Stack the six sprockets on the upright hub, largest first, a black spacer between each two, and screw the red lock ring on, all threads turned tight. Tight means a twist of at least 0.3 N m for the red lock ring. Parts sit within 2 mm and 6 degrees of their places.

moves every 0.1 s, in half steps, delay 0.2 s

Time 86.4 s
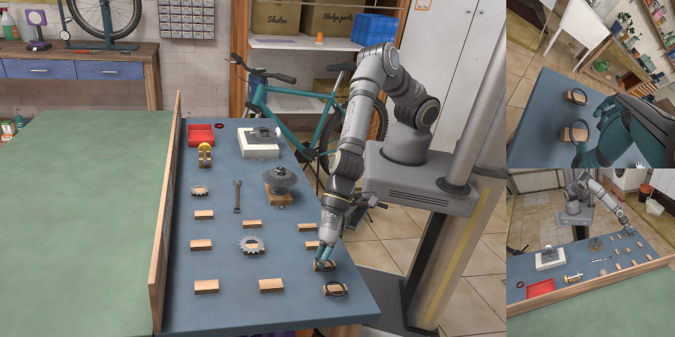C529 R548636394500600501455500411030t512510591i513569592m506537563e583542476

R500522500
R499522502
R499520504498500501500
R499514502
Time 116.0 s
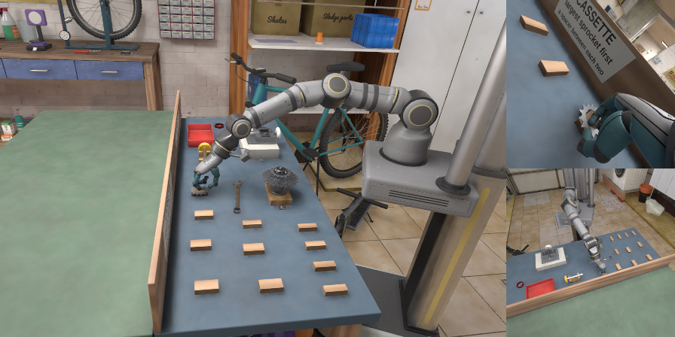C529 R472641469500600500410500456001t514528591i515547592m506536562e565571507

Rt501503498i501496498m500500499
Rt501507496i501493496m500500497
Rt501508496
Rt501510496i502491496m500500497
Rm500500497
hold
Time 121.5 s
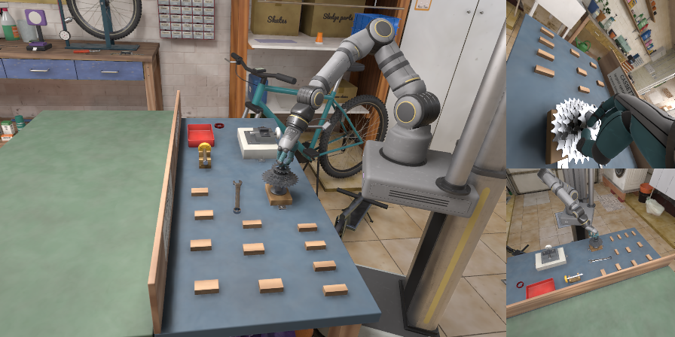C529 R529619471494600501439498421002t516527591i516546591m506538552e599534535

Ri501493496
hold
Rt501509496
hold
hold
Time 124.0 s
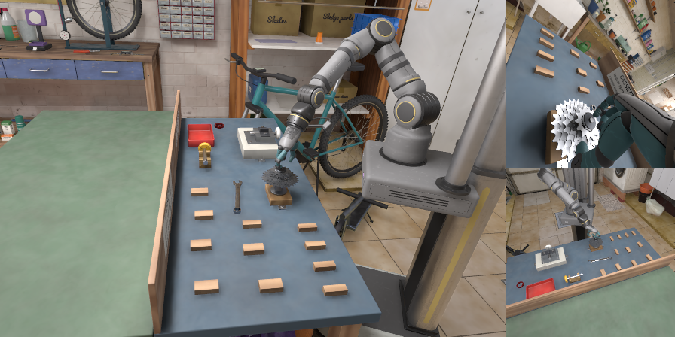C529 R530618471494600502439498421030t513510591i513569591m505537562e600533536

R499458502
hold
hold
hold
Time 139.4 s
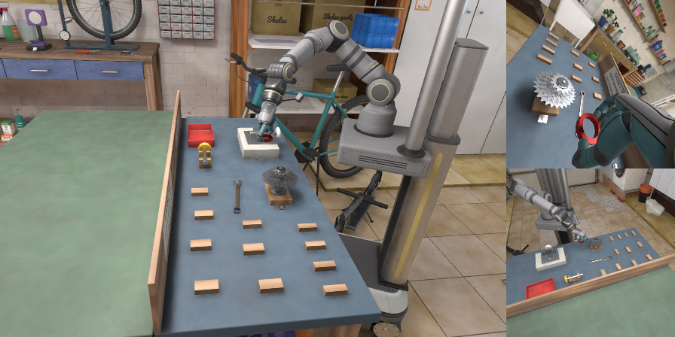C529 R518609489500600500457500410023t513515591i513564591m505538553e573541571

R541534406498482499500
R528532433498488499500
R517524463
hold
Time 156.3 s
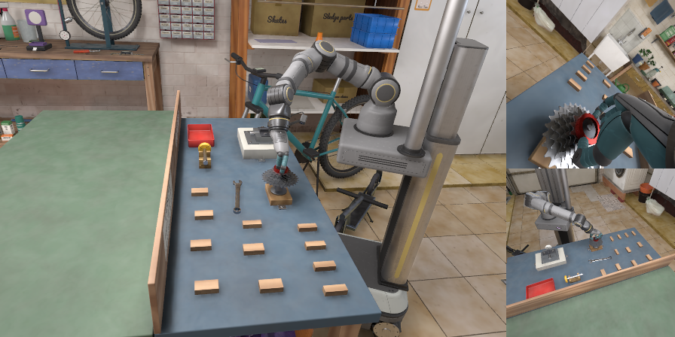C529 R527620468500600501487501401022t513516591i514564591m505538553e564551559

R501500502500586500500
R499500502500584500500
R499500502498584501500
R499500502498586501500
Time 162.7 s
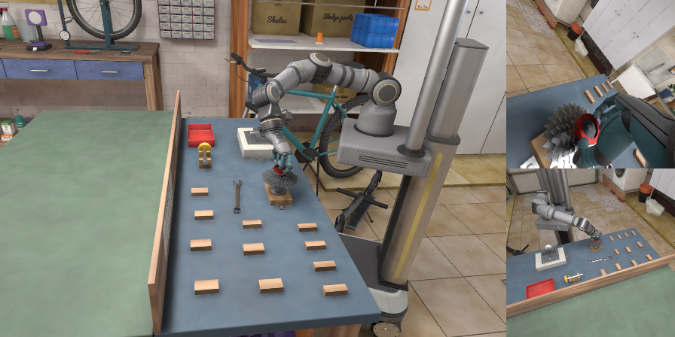C529 R526620468500600501539501408022t513516591i513564591m505538553e559565553

R502500501498520499500
R502500501498542499500
R502500501498560499500
R501500502498568499500
R501500502498570499500
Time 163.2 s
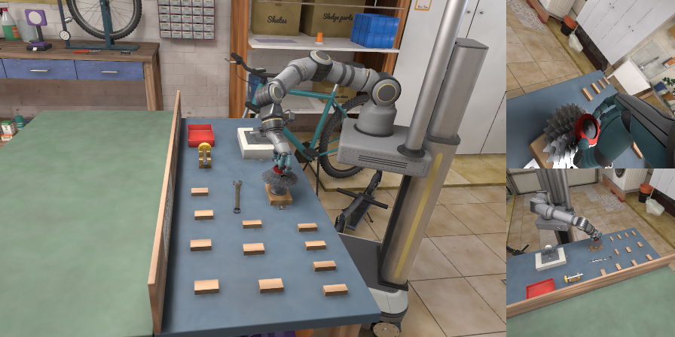C529 R527620467500600501524501403022t512516591i514563591m505538553e560561556

R501500502498570499500e531430509
R501500502500572500500
R502500501500572500500
R502500501500572500500
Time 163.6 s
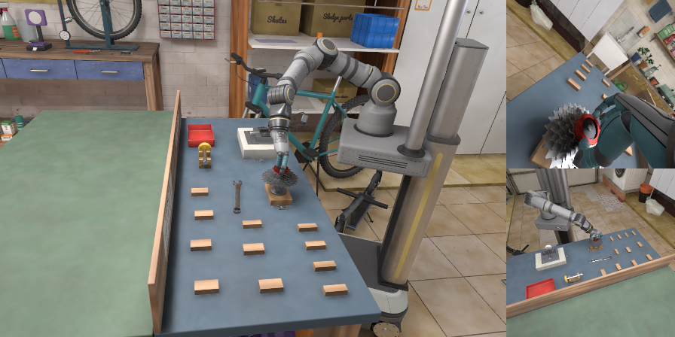C529 R527620467500600500487500401022t511516591i514563591m505538553e565550559

R501502502498570499500
R499502502498570499500t506526488i504476488
R499502502500570500500
R499500502500572500500
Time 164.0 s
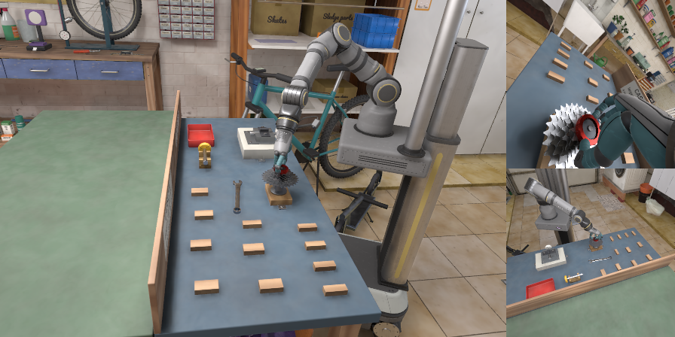C529 R527620467500600500452500412022t511516591i515564591m505538553e574537551

R500500500499572502500
R500500500499572502500
R500500500499572502500
R500498500500572500500e554494433
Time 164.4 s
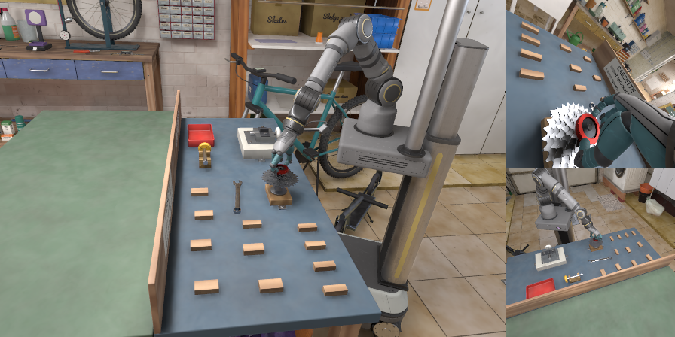C529 R527620468500600500423500436022t511516591i516564591m505538553e586529537

R500498500500572500500
R500498500501572502500t508526488
R500498500501572502500
R500498500501572502500
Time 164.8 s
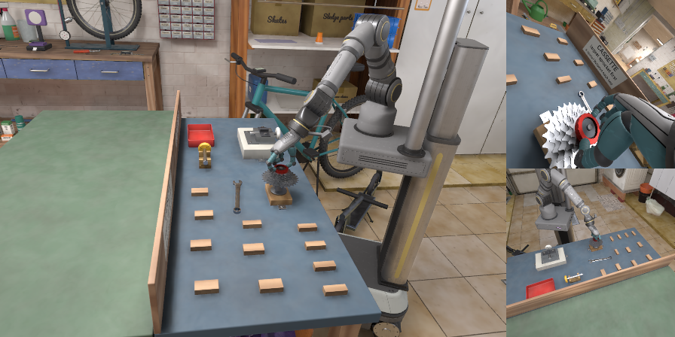C529 R527620468501600499405501469022t511516591i517563592m505538553e594529527

R500498500502572501500
R498498499500572500500
R498498499500568500500
R498498499499552502500
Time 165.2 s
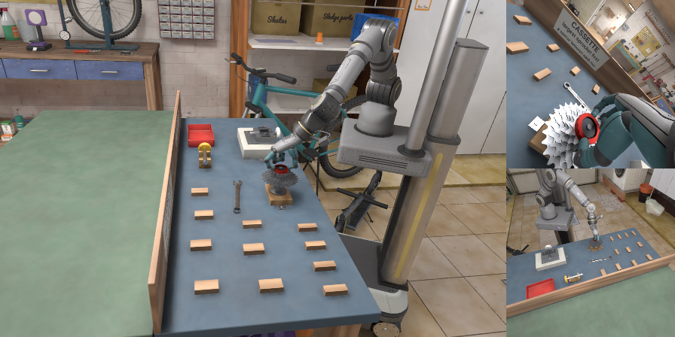C529 R527620468501600500400501506022t512516591i517563592m505538553e595532521

hold
hold
R498498499
hold
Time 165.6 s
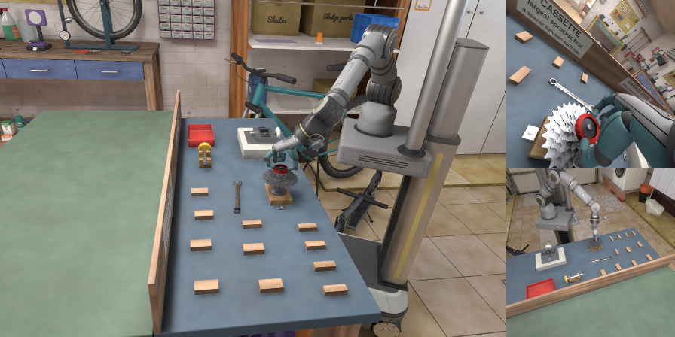C529 R527620468500600499404500528022t511516591i517563592m505538553e595535517

Rt509526487
Rt507521492i500479491
R499498502t503507498i500493498
Rt500499500i501500500
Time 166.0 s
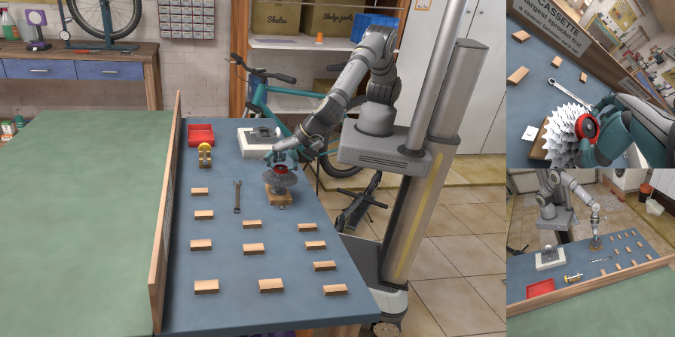C529 R527620468500600499404500528022t511516591i516563592m505538553e595535517

R499496504t499498500i502501500
R499492502t499498500i501502500
R499486502t499498500i500502500
R501484502501494498500t499495499i500505499m500500501
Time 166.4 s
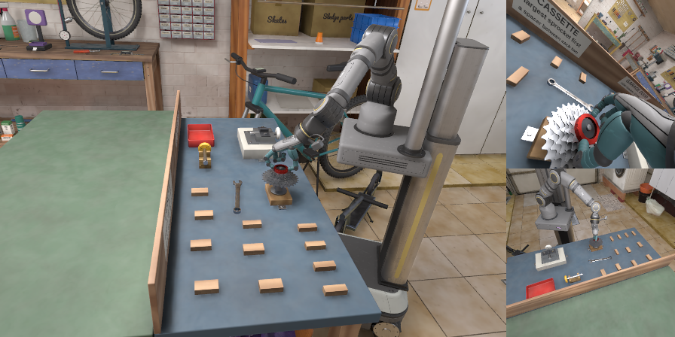C529 R527620468500600500404500529025t511514592i517565592m505538553e596535517

R501486502501460498500i498503499m500499505
R499492502501418498500t501497499i497502499m500500505
R499494502500384500500t502500500i497500500m500500505
R501498502500366500500m500500505
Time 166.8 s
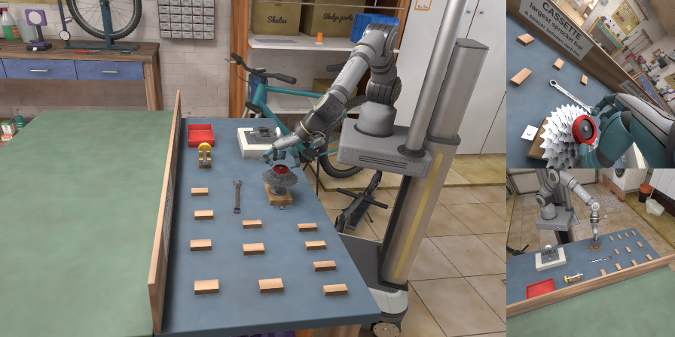C529 R527618468501600500401501513031t511509591i515569591m505537557e596532520

R503500503500364500500
R501500502498368499500t501500500
R499500502498370501500m500500501
R498494501496370501500m500500501
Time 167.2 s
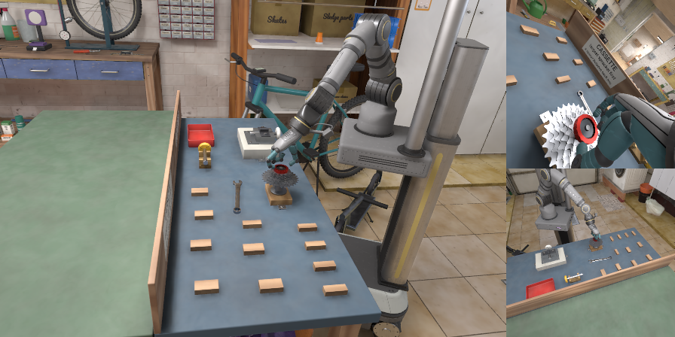C529 R528619468502600502416503446030t512510591i513569591m505537561e590528533

R496488501494366500500e360622652
R492480500492362500500i500499500
R489478503492358500500
R490482505492358498500
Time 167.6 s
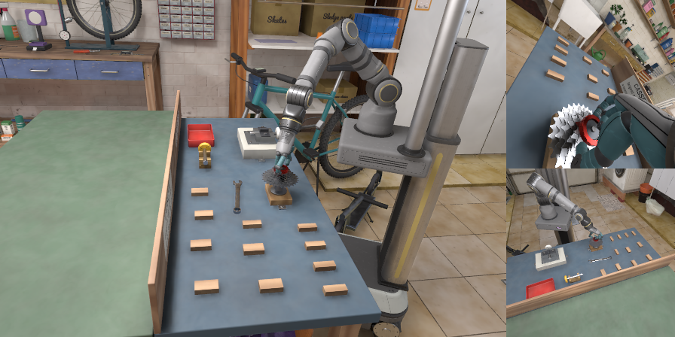C529 R528620467500600504470504405030t513510591i513569592m505537562e570542554

R494496507494384498500
R496508505495424496500
R499514504
R499514502
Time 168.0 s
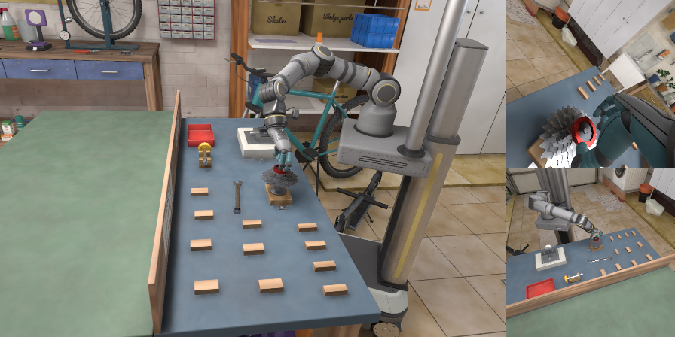C529 R527618467500600501533501406030t513510591i513569592m505537562e560562554

R499510502
hold
hold
hold
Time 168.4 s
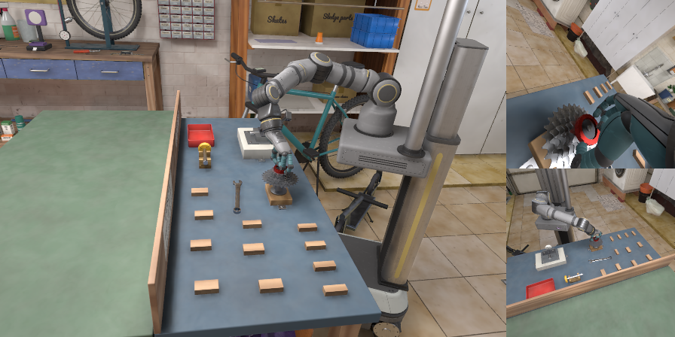C529 R527620467501600500540500408030t513510591i513569592m505537562e560564553

Rt500499500i500499500
R501498502t501505500i501494500
Rt501511500i501490500
Rt500503499i500496499
Rt500509498i501490496m500500498
Rt501518494i503482491m500500497
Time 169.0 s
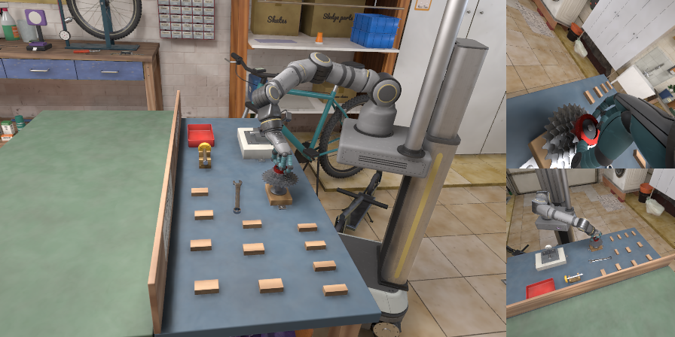C529 R527620467500600500539500408024t513514591i514564592m505537562e560564553

Rt502524492i504478489
Rm500500497
Rt503526490i505475488
Rm500500497
hold
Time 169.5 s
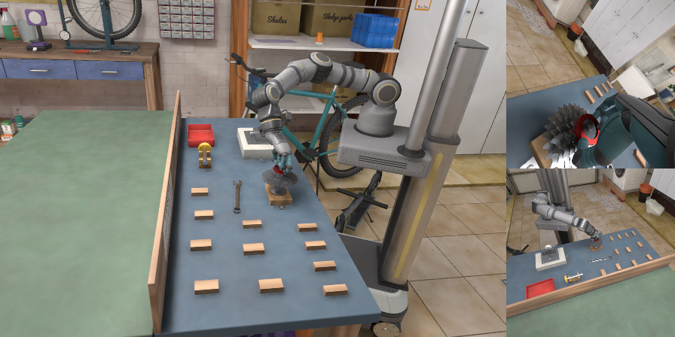C529 R527620468500600500539500408022t513515591i513564591m505537559e560564553

Rt503526489i505475487m500500497
hold
hold
R501500502498512499500m500500498
R501500502498534499500
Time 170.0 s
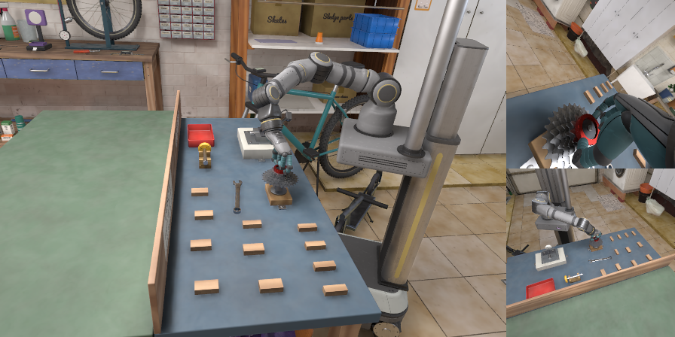C529 R527620467500600501539500408022t514515592i514563591m505537555e560564553

R501500502499552502500
R501500502500564500500
R499500502500568500500
R499500502498572499500
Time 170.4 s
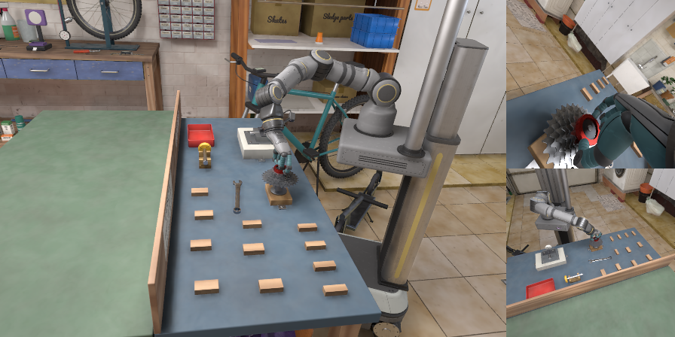C529 R527620467500600501523501403022t510515592i515563591m505537553e561559557

R499500502498572499500
R499500502500572500500
R499500502500572500500
R499500504500572500500t509526488i503476488m500501499
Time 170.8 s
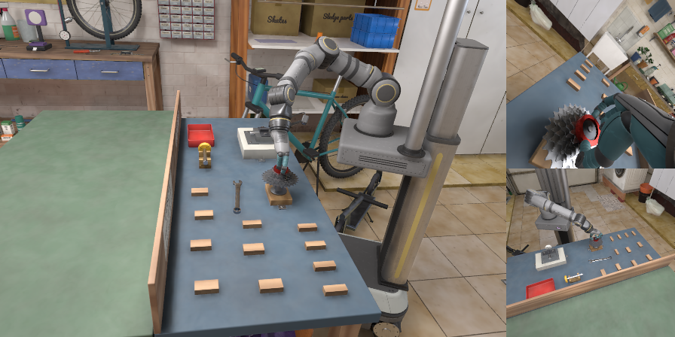C529 R527620467500600500487500401022t509515591i515563591m505537553e566547557

R499500504500564500500
R497498503498552499500
R496498505500540500500
R496498505500532500500
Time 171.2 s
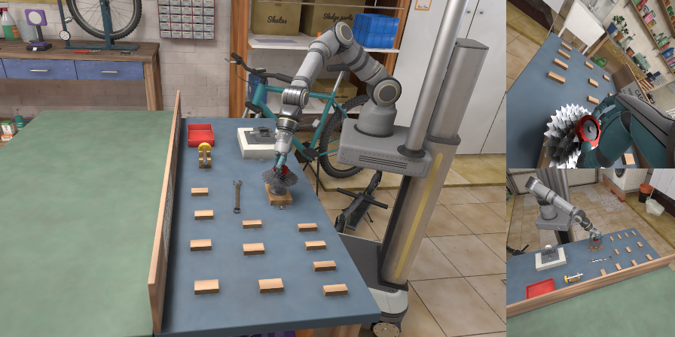C529 R527620467500600500453500411022t508516591i515563591m505538552e575536549

R496500505500528500500t511526488
R496498505500526500500
R499498502500500500500
hold
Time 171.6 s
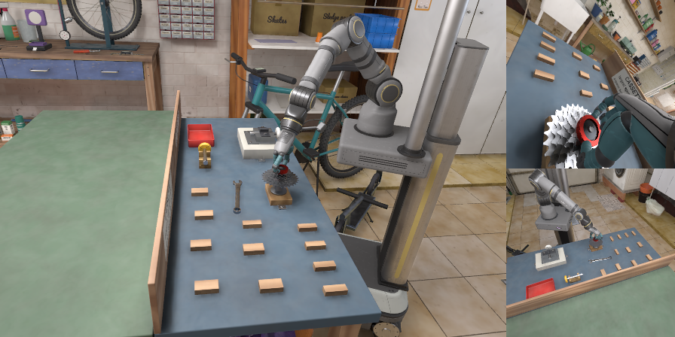C529 R527620467500600500440500420022t508516591i515563592m505538552e580532544

hold
hold
Rt511526488
Rt510525490i503478489
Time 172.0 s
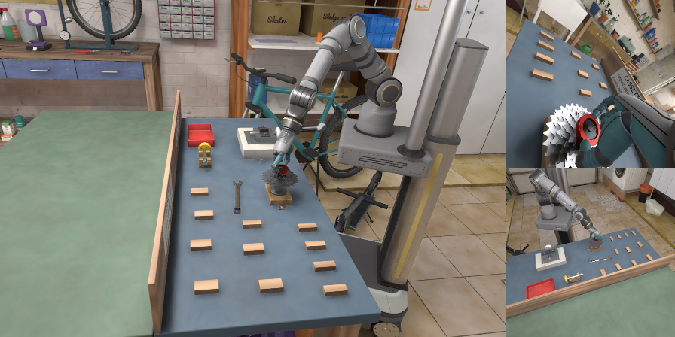C529 R527620467500600500442500419022t510516592i514563592m505538552e579533545

Rt505512497i501489497
R499498504t500499500i501500500
R499496504i501501500
R499494504498502499500t499498500i500502500
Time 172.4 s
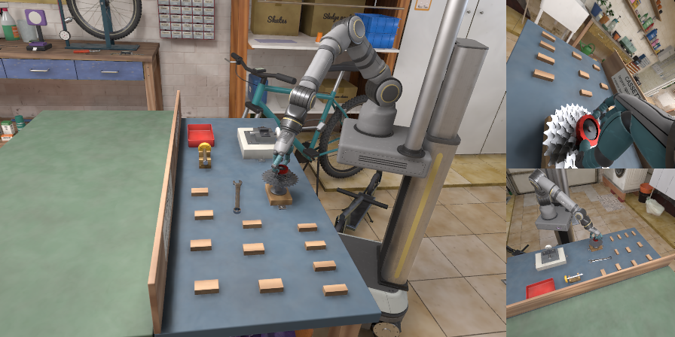C529 R527620467500600500442500419022t510515592i514563592m505538552e579533545

R499490504t500498500i500502500
R499484502498502499500t499496500i499504500
R501486502500524500500t501496499m500499504
R501492502502556501500t502497499m500498506
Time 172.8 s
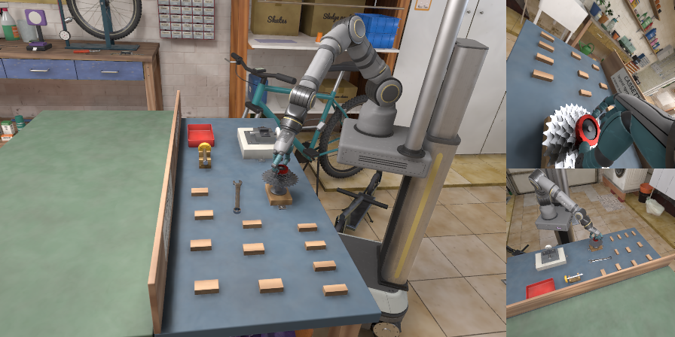C529 R527619467500600500441500419026t509513592i514566592m505538552e579533546

R501494502502584501500t503499499m500499506
R500490500499602502500m500500505
R498486501497610503500t502501500m500500504
R496486501496612505500m500500503
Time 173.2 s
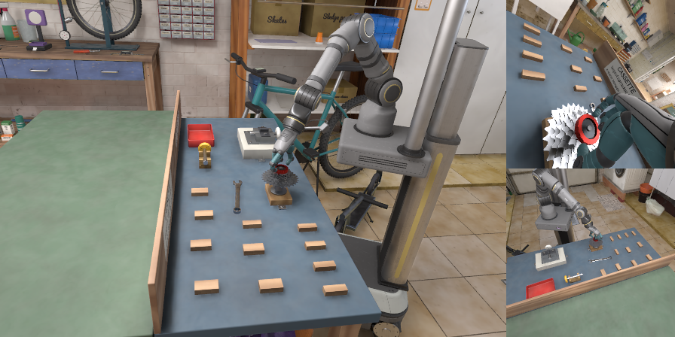C529 R527619468502600501421502438030t511509591i514569592m505536558e590528533

R496494501498590506500m500500502e535516439
R498504501501558504500
R499510502
R499512502
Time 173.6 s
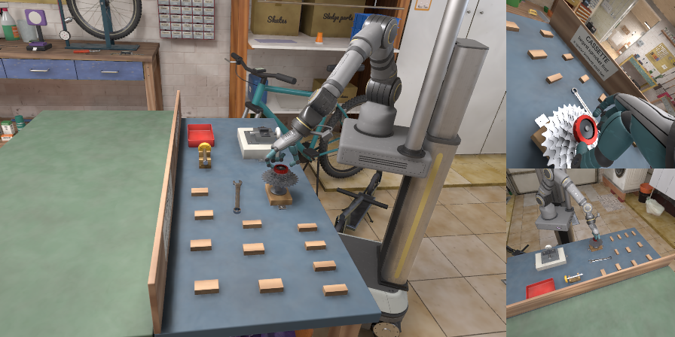C529 R527618467501600499401501487030t513510591i513569592m505536562e597530523

R501510502
hold
hold
hold
